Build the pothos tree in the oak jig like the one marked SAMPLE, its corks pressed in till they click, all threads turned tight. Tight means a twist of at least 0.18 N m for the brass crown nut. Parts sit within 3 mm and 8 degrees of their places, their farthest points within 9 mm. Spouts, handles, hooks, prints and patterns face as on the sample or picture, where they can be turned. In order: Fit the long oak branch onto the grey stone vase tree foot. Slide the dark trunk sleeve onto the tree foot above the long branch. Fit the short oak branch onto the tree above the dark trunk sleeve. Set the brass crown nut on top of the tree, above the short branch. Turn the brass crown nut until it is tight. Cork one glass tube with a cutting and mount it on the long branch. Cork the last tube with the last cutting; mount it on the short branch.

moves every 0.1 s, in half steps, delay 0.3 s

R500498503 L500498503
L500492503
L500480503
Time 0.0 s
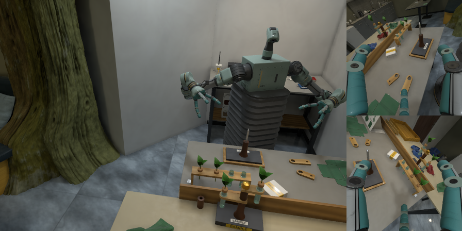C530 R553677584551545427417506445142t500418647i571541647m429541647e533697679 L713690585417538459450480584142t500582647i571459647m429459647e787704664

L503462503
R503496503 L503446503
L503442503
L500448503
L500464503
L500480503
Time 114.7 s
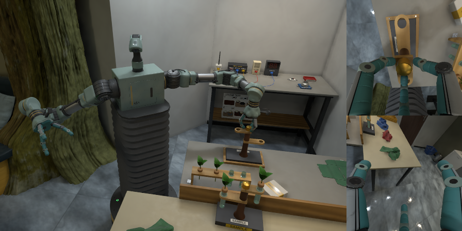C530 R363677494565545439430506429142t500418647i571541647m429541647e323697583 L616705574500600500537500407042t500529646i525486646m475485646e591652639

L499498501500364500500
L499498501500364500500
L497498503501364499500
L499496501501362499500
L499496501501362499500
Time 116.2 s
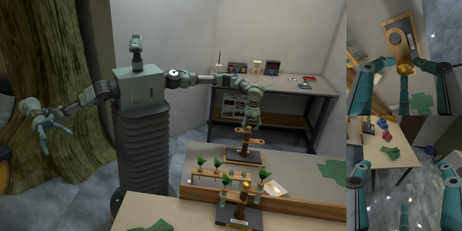C530 R363677494565545439430506429142t500418647i571541647m429541647e323697582 L616705574500600500497500600042t500529646i525486646m475485646e591656638

L499498504500450500500
hold
Lt500499500i499501500m501501500
Lt500496500i496502500m504502500
hold
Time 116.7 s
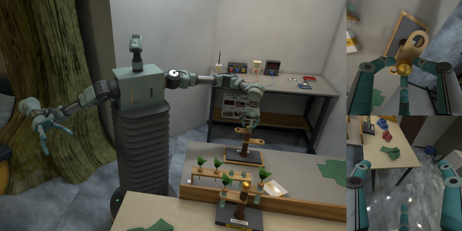C530 R363677494565545439430506429142t500418647i571541647m429541647e323697582 L616705574500600500423500564042t500529646i525486646m475485646e591657638

Lt500496500m504502500
Lt500496500i496502500m504502500
Lm504502500
Lt500496500i499500500m499500500
Lt500501500m501501500
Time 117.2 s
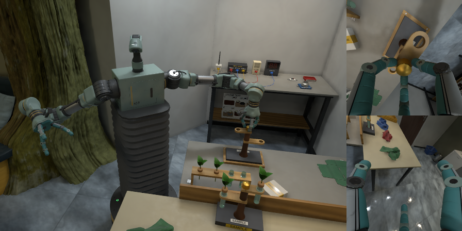C530 R363677494565545439430506429142t500418647i571541647m429541647e323697582 L616705574500600500422500563035t500525646i522487646m478487646e591657639

L499498501t500494498i490506496m510506496
Lt500485493i479512489m522513488
L499498501500502500500t500477488i471517481m529517481
L499498501500528500500i472516482
L499496501500562500500t500479489
L499496501500600500500i473515483
L499496501500622500500
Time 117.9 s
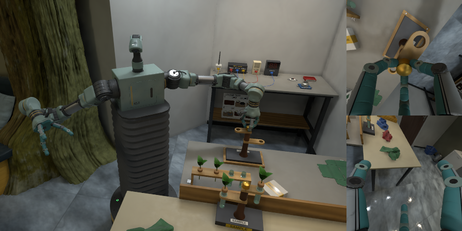C530 R363677494565545439430506429142t500418647i571541647m429541647e323697582 L616705574500600500422500563028t500521646i519489646m481489646e591657639

L499496501500634500500m528515482
L499496501500640500500
L499496501500642500500
L499498501501642501500
L499496501500640500500
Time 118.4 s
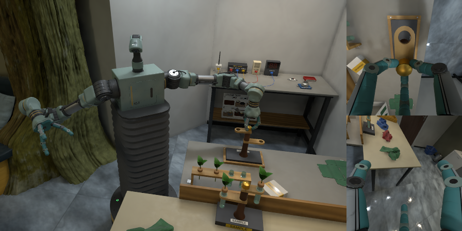C530 R363677494565545439430506429142t500418647i571541647m429541647e323697582 L616705574500600500474500597027t500521645i519489646m480490646e591656639

L499498501500640500500
L499496501500640500500
L499498501500642500500
L497498500501642501500
L496498501500642500500
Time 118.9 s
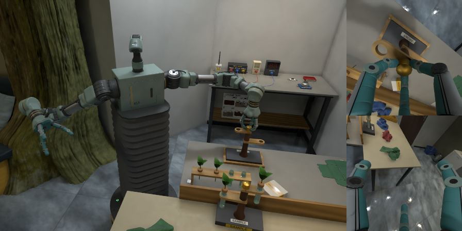C530 R363677494565545439430506429142t500418647i571541647m429541647e323697582 L616706574500600500566500575027t500521645i519489646m481490646e591654639

L496498501500640500500
L496498501500640500500
L496498501501640501500
L496498501501642501500
L496498501501642501500
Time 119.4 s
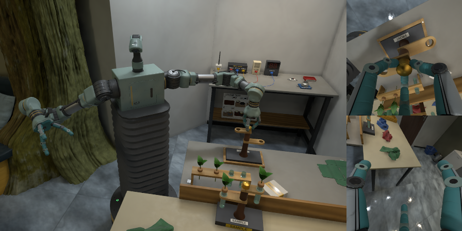C530 R363677494565545439430506429142t500418647i571541647m429541647e323697582 L616706574500600500599500486027t500521645i519490646m481490646e591653639

L497498503500642500500
L497498503500640500500
L497498503500640500500
Re500500500 L497498503500640500500e500488500
L497498503501642501500
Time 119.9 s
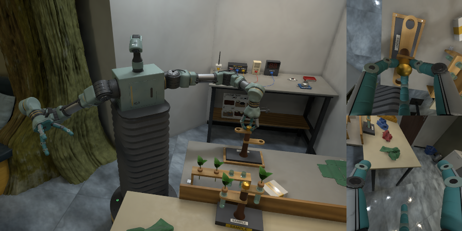C530 R363677494565545439430506429142t500418647i571541647m429541647e323697582 L616706574500600501543500410027t500521645i519490646m481490646e591652639

L497498503501642501500
L497498503501642501500
L497498503499640501500
L497498503499640501500
L497498503499640501500
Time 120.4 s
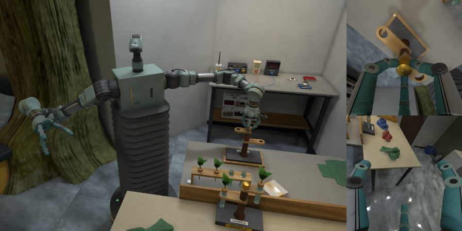C530 R363677494565545439430506429142t500418647i571541647m429541647e323697583 L616706574500600500457501410027t500521645i519490646m481489646e591650639

L497498503500640500500
L497498503500634500500
L497498503500624500500
L499498501500590500500
L499498501500552500500
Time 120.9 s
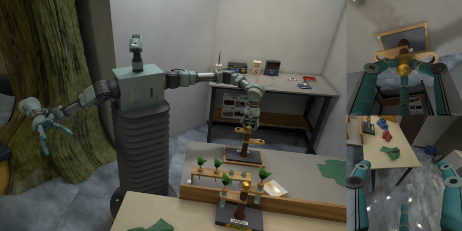C530 R363677494565545439430506429142t500418647i571541647m429541647e323697583 L616706574500600500400500495027t500521645i519489646m481489646e591649640

hold
hold
hold
Lt500483492i477512487m525512486
Lt500492497i490505495m511506495
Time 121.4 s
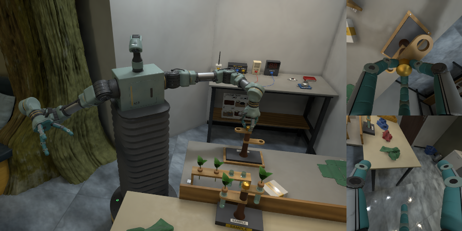C530 R363677494565545439430506429142t500418647i571541647m429541647e323697582 L616706574500600500414500552027t500521645i519489646m481489646e591649640

Lt500501500i501500500m499500500
Lt500502500i501499500m499499500
Lt500503500i502499500m498499500
Lt500503500i503499500m498499500
Lt500503500i503499500m498499500
Lt500501500i502499500
Lt500502500i502499500m498499500
Lt500502501i502499501m498499500
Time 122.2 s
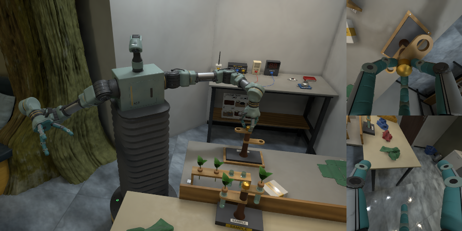C530 R363677494565545439430506429142t500418647i571541647m429541647e323697582 L616706574500600500414500552035t500525646i522488646m477488646e591649639

Lt500503501m499499500
L500496503500488500500i501499501m499499500
L500496503500470500500
L500496503500444500500
L499498501500418500500
L499498501500394500500
L499498501500378500500
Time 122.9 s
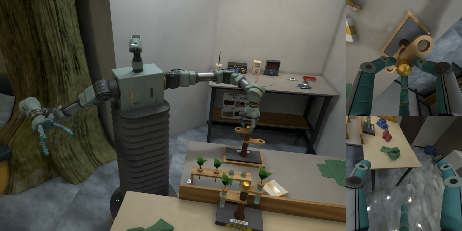C530 R363677494565545439430506429142t500418647i571541647m429541647e323697582 L616706574500600500412500547041t500529647i525486647m475486646e591649639

L499496501500368500500e499500496
L499498501501364499500
L499498501501362499500
L499498501500362497500
L497498503499362499500
